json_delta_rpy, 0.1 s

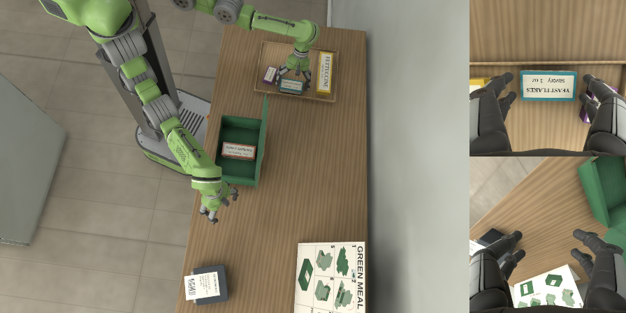R 522 -459 974, 17 -5 -98, 26 97 0, 81, tips 18 -48 146, 18 49 147, -18 48 146, -18 -48 147. L 555 180 843, 6 -25 -97, -97 -24 0, 111, tips 19 64 147, 18 -63 147, -18 -63 147, -18 64 146. Base. Camera 645 -649 2089, -13 31 -94, 91 42 1

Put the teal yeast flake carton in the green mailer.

{"left": {"position": {"x": 0.3, "y": 0.5, "z": -2.2}, "grip": 0.89}}
